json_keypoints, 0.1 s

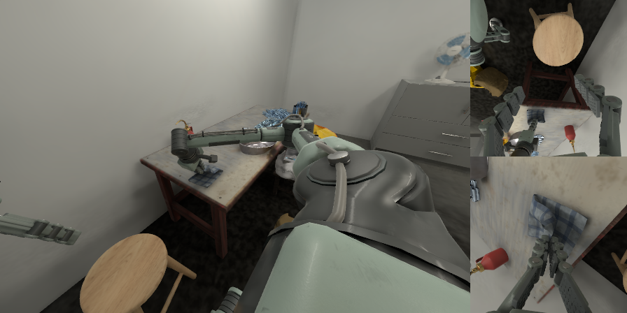R 538 -431 619, 30 -49 -82, -13 83 -55, 3. L 501 -17 745, 15 -31 -94, 90 44 0, 90. Camera 118 -74 1021, 47 -70 -54, -83 -56 0
{"right": {"points": [501.9, -371.4, 717.2, 539.2, -440.1, 625.4, 536.1, -421.1, 612.8]}, "left": {"points": [482.8, 19.9, 857.6, 550.6, 7.3, 745.0, 451.5, -41.2, 744.8]}}

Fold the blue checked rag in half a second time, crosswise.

{"right": {"points": [498.7, -348.0, 691.9, 538.0, -424.4, 607.5, 535.4, -409.1, 594.8]}, "left": {"points": [482.9, 19.8, 857.4, 550.7, 7.2, 744.7, 451.6, -41.3, 744.6]}}
